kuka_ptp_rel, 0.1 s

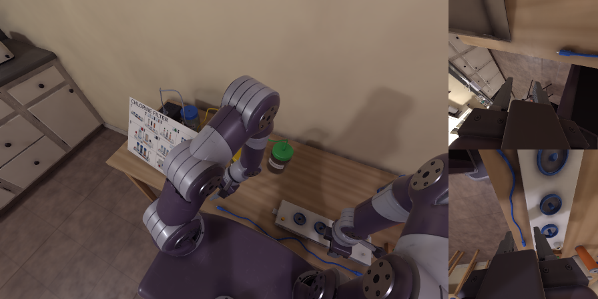R joints 11 8 51 122 -97 12 -3, 258 -275 104, -3 -21 -98, 100 -1 -2, 44. L joints -22 33 18 127 -33 42 41, 238 204 152, -35 54 -77, -34 -84 -43, 44. Torso joints 802. Base. Camera 8 30 828, 53 25 -81, 42 -91 0

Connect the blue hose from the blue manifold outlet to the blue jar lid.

R: PTP_REL {A1 1.26, A2 -0.69, A3 2.05, A4 -1.37, A5 -1.48, A6 1.49, A7 0.27}
L: PTP_REL {A1 -1.71, A2 1.80, A3 0.43, A4 -1.14, A5 -0.89, A6 -0.19, A7 -1.49}
